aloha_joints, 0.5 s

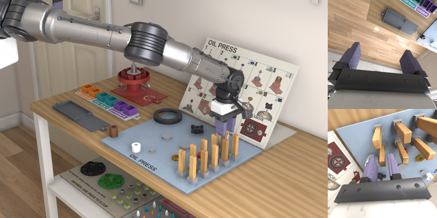R joints 50 88 -82 67 103 -60 87, 322 -755 103, 0 0 -100, -93 37 0, 27. L joints 98 14 -81 113 101 -97 94, 378 -30 387, 0 0 -100, -12 -99 0, 94. Torso joints 461. Base. Camera -989 -1202 837, 80 41 -44, 46 -89 1
[1.713, 0.236, -1.417, 1.968, 1.770, -1.691, 1.635, 1.00, 0.871, 1.536, -1.438, 1.164, 1.792, -1.044, 1.513, 0.29, 0.461, 0.000, 0.000, 0.000]

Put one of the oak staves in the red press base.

[1.713, 0.236, -1.417, 1.968, 1.770, -1.691, 1.635, 1.00, 0.867, 1.530, -1.439, 1.158, 1.795, -1.040, 1.518, 0.00, 0.461, 0.000, 0.000, 0.000]
